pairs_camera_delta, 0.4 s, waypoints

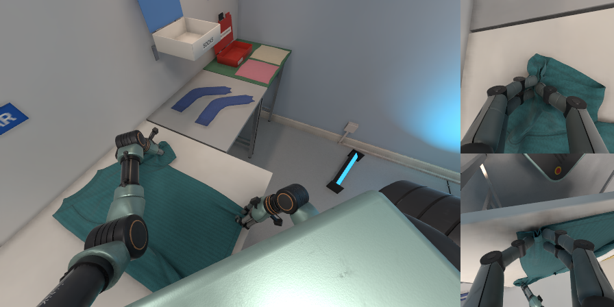R 46 230 656, -54 45 71, -41 60 -69, 14, tips 0 -14 144, 12 16 145, -12 17 146. L -342 -22 826, -4 7 100, 86 52 0, 0, tips 0 5 143, 12 -8 145, -12 -10 145. Base. Head -22 54. Camera 1485, 0 -59 -81

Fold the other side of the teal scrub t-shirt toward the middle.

R: position x=-1 y=+5 z=+1 rotation rx=-2.6 ry=-0.9 rz=+0.7 grip=+1 thumb thumb_x=+0 thumb_y=+1 thumb_z=+0 index index_x=+0 index_y=-2 index_z=+0 middle middle_x=+0 middle_y=-2 middle_z=+0 | L: position x=+0 y=+0 z=+0 grip=+1 thumb thumb_x=+0 thumb_y=-6 thumb_z=-3 index index_x=+0 index_y=+6 index_z=-2 middle middle_x=+0 middle_y=+7 middle_z=-2
